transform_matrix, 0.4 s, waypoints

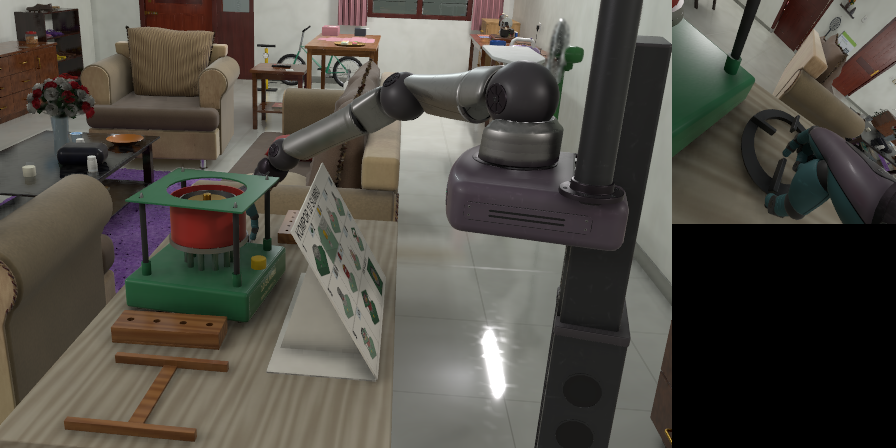R 717 -286 35, 0 0 -100, 99 13 0, 38, tips 15 9 124, 15 82 125, 6 44 74, -10 40 66, -22 39 60. Base. Camera -3 1185 666, 28 -89 -35, -95 -31 3
matrix: -0.125 0.992 0.000 0.717 0.992 0.125 -0.004 -0.286 -0.004 0.000 -1.000 0.035; gripper: 0.038; thumb: 0.015 0.009 0.124; index: 0.015 0.082 0.125; middle: 0.006 0.044 0.074; ring: -0.010 0.040 0.066; little: -0.022 0.039 0.060
base: 0.000 0.000 0.000

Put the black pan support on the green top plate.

matrix: -0.124 0.992 0.002 0.717 0.992 0.124 -0.003 -0.286 -0.003 0.001 -1.000 0.028; gripper: 0.032; thumb: 0.015 0.012 0.124; index: 0.015 0.077 0.125; middle: 0.006 0.043 0.074; ring: -0.010 0.041 0.066; little: -0.021 0.038 0.060
